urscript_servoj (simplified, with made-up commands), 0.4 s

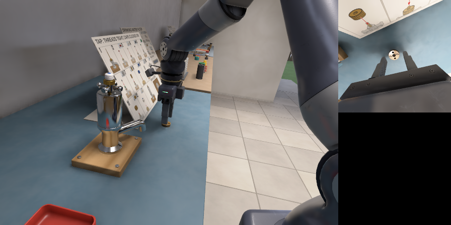R joints 63 45 77 0 58 -44, 290 -448 892, 0 0 -100, -33 -95 0, 48. Torso joints 488. Camera 353 172 1194, -10 -90 -42, -99 6 11
servoj([1.0958, 0.7882, 1.3507, -0.0011, 1.0066, -0.7639])
rq_move(145)
set_torso([0.488])

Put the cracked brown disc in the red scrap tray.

servoj([1.0913, 0.8204, 1.3546, -0.0011, 0.9711, -0.7593])
